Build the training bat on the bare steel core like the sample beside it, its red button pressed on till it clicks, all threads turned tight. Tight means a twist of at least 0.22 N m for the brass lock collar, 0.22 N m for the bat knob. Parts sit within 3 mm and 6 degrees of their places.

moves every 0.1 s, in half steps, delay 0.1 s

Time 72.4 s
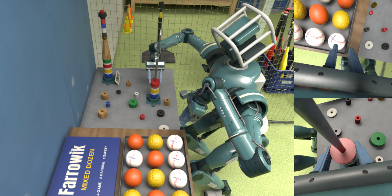C542 R520724533501571430400498497054e575689622 L543687422458591500501500600024e596672363

hold
hold
hold
hold
hold
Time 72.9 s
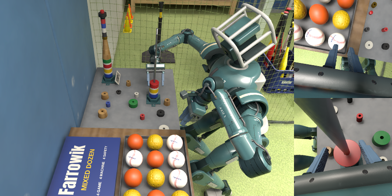C542 R521727532503571430400500496074e574690622 L543687422458591500501500600024e596672363

hold
R497490514
R492478525500498500500
R477460532500494500500
R459444526498492500500
R443428511500490500500
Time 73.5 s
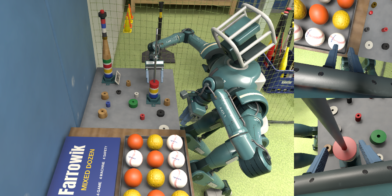C542 R518722536504571430400500494074e575689622 L543687422458591500501500600024e596672363

R434418494500490500500e427492463
R432412475e420482454
R437412464e424474451
R444410454500504502500
R450408451500508502500
